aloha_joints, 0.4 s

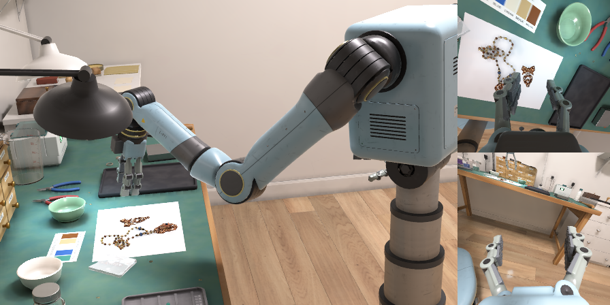R joints -27 41 83 -28 59 -147, 321 -335 731, 65 76 -7, 74 -61 29, 104. L joints 41 17 84 13 -106 63, 604 376 866, 27 6 -96, 89 -40 22, 50. Torso joints 388. Camera -549 1357 1497, 60 -72 -35, -78 -62 -6
[0.710, 0.302, 1.472, 0.226, -1.849, 1.105, 0.48, -0.472, 0.710, 1.456, -0.482, 1.035, -2.557, 1.00, 0.388]

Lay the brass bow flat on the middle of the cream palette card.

[0.726, 0.311, 1.506, 0.238, -1.875, 1.113, 0.48, -0.478, 0.728, 1.484, -0.453, 1.022, -2.573, 1.00, 0.346]
